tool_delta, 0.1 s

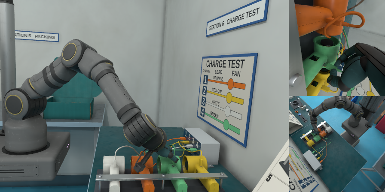R 110 278 647, 78 60 18, -25 2 97, 2, tips 16 27 91, 16 47 92, 5 37 53. Base. Camera 356, 1 14 99, 100 -5 0

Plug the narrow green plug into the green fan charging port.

R500499499500500500498t502520488i504482487m500500501 B500500500
